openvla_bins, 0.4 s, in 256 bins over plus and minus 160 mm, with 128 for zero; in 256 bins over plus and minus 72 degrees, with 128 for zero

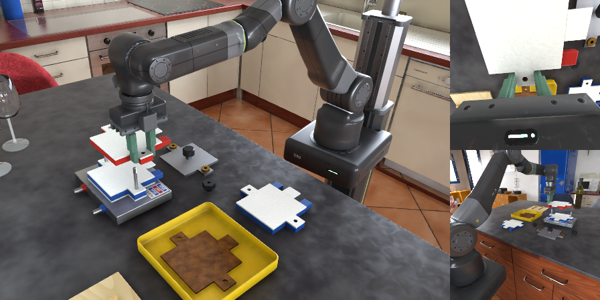R -182 8 871, -3 85 53, 74 -34 58, 32. Base. Camera 628, 4 -85 -53

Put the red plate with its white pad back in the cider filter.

112 138 138 128 128 128 0 128 128 128
